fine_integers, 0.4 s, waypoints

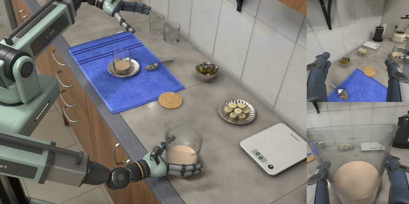R 657 140 970, 69 71 -11, 72 -70 0, 126, tips 0 -75 146, 12 74 147, -12 74 147. L 382 557 1196, 95 -9 -29, -12 -99 -9, 126, tips 0 75 145, 12 -74 147, -12 -74 147. Camera 732 -617 1864, -18 73 -67, 97 25 2
65701,14036,97028,-18588,-7884,-16618,12610,0,-7502,14552,1151,7366,14673,-1152,7366,14673,38219,55731,119630,25101,-2305,18699,12610,0,7516,14543,1151,-7410,14652,-1151,-7410,14652

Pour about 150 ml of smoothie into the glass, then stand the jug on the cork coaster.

65719,14046,97034,-18592,-7886,-16621,11319,0,-6588,14569,1152,6400,14700,-1152,6400,14700,38235,55705,119640,25107,-2318,18696,12610,0,7516,14543,1152,-7410,14652,-1151,-7410,14652
